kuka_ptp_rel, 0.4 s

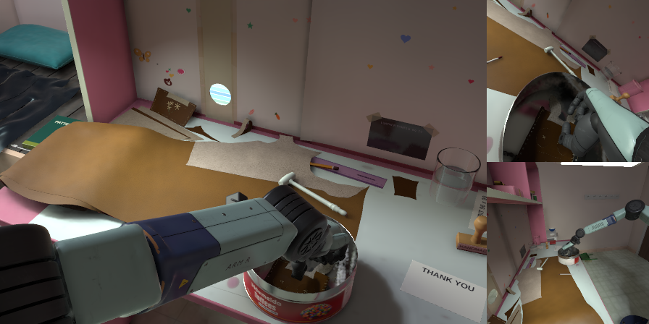R joints -32 70 43 60 -34 28 -17, 432 630 21, 0 1 -100, 16 99 1, 7, tips 17 31 107, 18 63 108, 6 44 74, -10 40 66, -21 39 59. Camera 566 71 675, -33 72 -61, 91 42 0

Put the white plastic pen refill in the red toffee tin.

PTP_REL {A1 -6.01, A2 -11.56, A3 -9.89, A4 5.31, A5 1.35, A6 -0.92, A7 18.70}
GRIP(7.0)
